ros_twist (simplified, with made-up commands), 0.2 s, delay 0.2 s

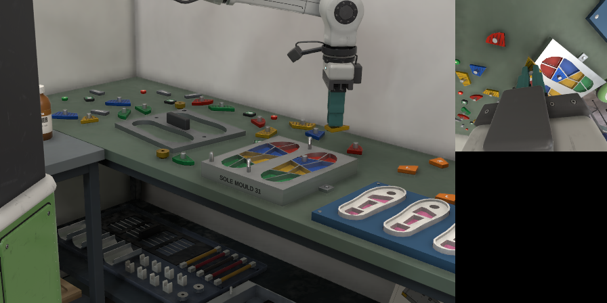R 750 -309 98, 1 0 -100, -96 -27 0, 10. Base. Camera -705 -481 531, 91 25 -33, 27 -96 1

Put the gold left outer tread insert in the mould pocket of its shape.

twist: {linear: {x: -0.108, y: 0.199, z: -0.007}, angular: {x: 0.00, y: 0.03, z: 0.11}}
gripper: {position: 0.000}
cmd_vel: {linear: {x: 0.000, y: 0.000}, angular: {z: 0.00}}
